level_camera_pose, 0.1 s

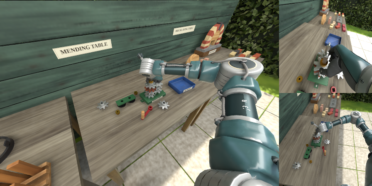R 81 407 569, -21 91 37, 87 -1 50, 28, tips 15 17 124, 15 77 125, 6 44 74, -10 40 66, -22 39 60. Base. Head -23 42. Camera 575, 0 68 74, 100 0 0
R520602392479591537587499550028t500500500i500500500m500500500r500500500l500500500 B500500500 E500500

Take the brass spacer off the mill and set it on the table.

R520602392479591537587499550023t500505500i500495500r500500499
